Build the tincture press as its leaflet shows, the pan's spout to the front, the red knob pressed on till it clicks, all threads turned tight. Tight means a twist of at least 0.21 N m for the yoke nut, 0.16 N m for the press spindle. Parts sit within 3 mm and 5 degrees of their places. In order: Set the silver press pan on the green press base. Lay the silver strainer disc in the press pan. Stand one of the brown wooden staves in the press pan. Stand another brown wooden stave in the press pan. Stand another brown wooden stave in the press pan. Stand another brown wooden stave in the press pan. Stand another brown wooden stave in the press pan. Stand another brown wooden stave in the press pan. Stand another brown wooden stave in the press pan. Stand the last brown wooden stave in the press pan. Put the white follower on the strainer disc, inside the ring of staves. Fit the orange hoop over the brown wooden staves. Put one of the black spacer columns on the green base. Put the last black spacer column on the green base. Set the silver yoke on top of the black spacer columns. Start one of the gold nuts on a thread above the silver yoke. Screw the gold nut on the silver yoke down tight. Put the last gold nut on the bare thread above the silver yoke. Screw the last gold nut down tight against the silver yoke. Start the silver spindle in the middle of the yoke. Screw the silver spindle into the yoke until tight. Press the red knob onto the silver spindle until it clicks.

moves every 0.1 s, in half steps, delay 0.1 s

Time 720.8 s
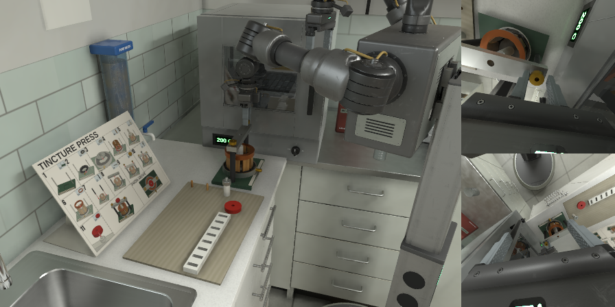C527 R568573546500600500440500420110e608495597 L516646587500600500515500599034e519558528

L502500499500382500500e500500500
L503500501500382500500e500498500
L502502499500382500500e500500500
L500500500500382500500e500502500
L499498498500382500500e500500500
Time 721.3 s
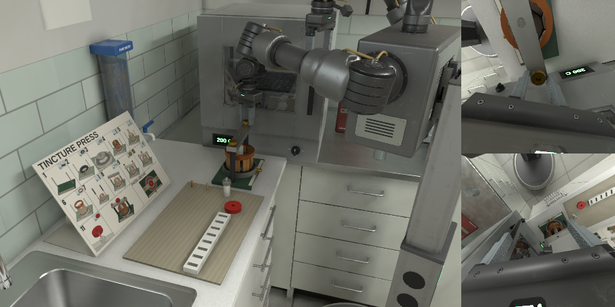C527 R568573546500600500440500420110e608495597 L516646587500600500424500565034e519559528

L499500498500382500500e503498501
L499500498500382500500e500502500
L500500500500382500500e500500500
L501498502500380500500e497500499
L500500500500382500500
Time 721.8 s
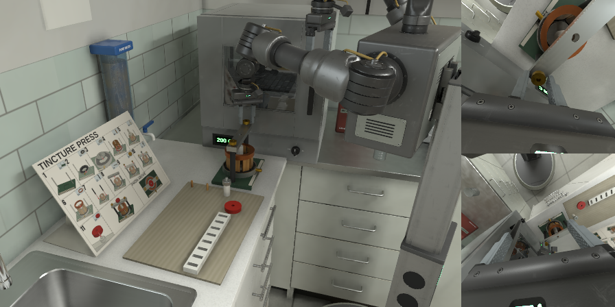C527 R568573546500600500440500420110e608495597 L516646587500600500405500470034e519559528

L500500500500390500500e498516501
L500500500499426498500
hold
L502500499500494500500
L501500497501500502483
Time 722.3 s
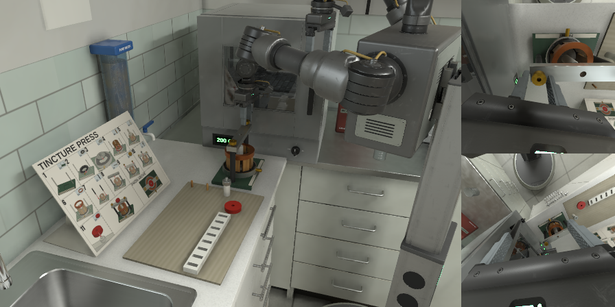C527 R568573546500600500440500420110e608495597 L515645587500600500450500414034e519561528

hold
L500500500
hold
hold
hold
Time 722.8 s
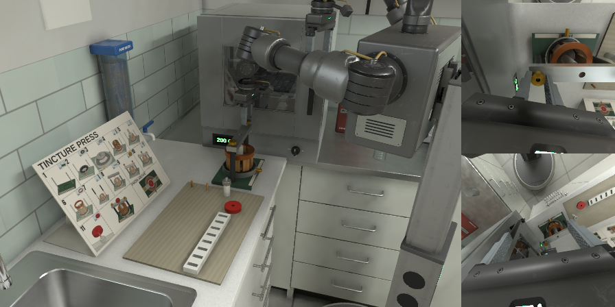C527 R568573545500600500440500420110e608495597 L515646587499600500450500413026e519561528

hold
hold
L501500502499546498500
L501500502499590498500
L501500502502618499500e504474501
